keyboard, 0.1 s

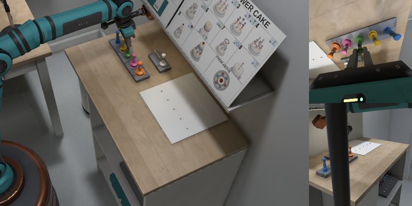R -64 1302 1340, 13 99 6, -42 0 91, 17. Camera 1415, 3 79 61, 100 -4 0

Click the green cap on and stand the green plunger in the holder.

> x17
